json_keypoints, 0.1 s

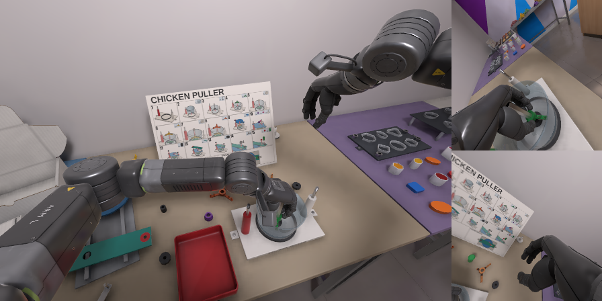R 521 -181 286, 5 1 -100, 98 18 5, 24, tips 15 27 125, 24 67 125, 6 66 126, -10 40 66, -21 39 59. L 384 -116 55, 0 -5 -100, -36 93 -5, 19, tips 15 -29 125, 24 -64 125, 6 -63 125, -10 -43 56, -22 -42 51. Base. Camera 86 5 547, 75 6 -66, 8 -100 0
{"right": {"points": [514.8, -182.6, 405.8, 499.2, -185.3, 284.9, 542.4, -177.5, 287.1], "thumb": [14.7, 27.4, 124.6], "index": [23.8, 66.6, 125.1], "middle": [6.2, 66.0, 125.6], "ring": [-9.6, 40.1, 65.8], "little": [-21.0, 39.4, 59.4]}, "left": {"points": [383.6, -109.5, 175.2, 376.7, -97.5, 54.4, 390.9, -133.9, 56.3], "thumb": [15.2, -29.3, 124.5], "index": [23.9, -63.7, 125.4], "middle": [6.3, -63.1, 125.1], "ring": [-9.9, -43.2, 56.1], "little": [-21.7, -41.7, 50.7]}, "base": [0.0, 0.0, 0.000]}

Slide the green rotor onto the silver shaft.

{"right": {"points": [514.8, -182.6, 405.8, 499.3, -185.4, 284.9, 542.3, -177.6, 287.1], "thumb": [14.9, 27.4, 124.6], "index": [23.9, 66.6, 125.1], "middle": [6.3, 66.0, 125.7], "little": [-20.8, 39.4, 59.6]}, "left": {"points": [383.5, -109.5, 175.3, 376.0, -96.1, 54.5, 391.4, -135.4, 56.5], "thumb": [15.3, -29.1, 124.1], "index": [23.9, -66.7, 125.4], "middle": [6.3, -66.1, 125.1], "ring": [-10.0, -43.0, 55.9], "little": [-21.4, -41.7, 50.6]}, "base": [-0.1, 0.0, 0.000]}
